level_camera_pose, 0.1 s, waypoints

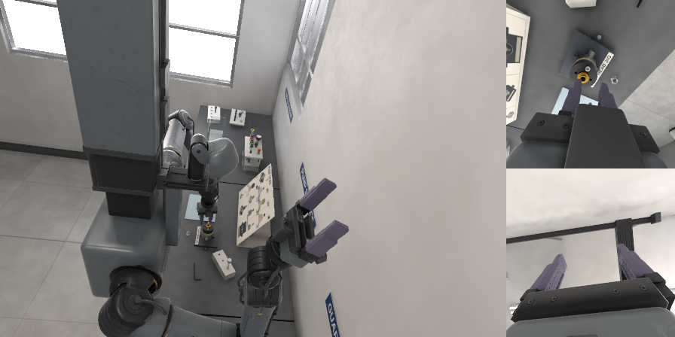R 200 368 390, 38 -92 1, 2 2 100, 94. L -26 1266 1116, 0 100 0, -95 0 -30, 34. Base. Camera 1398, 11 62 78, 99 -17 0
R550592347538408501502502600094 L494816529500600500405500470034 B500500500

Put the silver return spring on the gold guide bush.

R550592347539408501503502600094 L479821529500600500424500435035
